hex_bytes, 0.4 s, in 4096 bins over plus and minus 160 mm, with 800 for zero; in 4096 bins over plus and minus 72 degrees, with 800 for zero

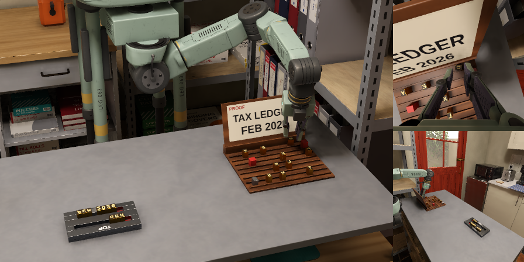R 277 934 1570, -1 94 34, 100 0 1, 23. Base. Camera 998, 0 51 86, 100 0 0

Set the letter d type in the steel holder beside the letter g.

7D87FD85E800800800CE4800800800
